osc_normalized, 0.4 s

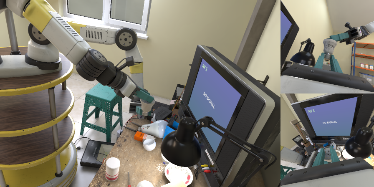R 609 457 985, 3 84 -55, 100 -3 0, 22. L 602 461 907, 81 -35 46, -40 -92 1, 24. Camera 1159 79 1371, -74 46 -49, 45 88 14

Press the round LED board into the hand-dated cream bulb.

[0.002, 0.000, 0.027, 0.000, 0.000, 0.000, 0.60, 0.000, 0.000, 0.000, 0.000, 0.000, 0.000, 0.62]
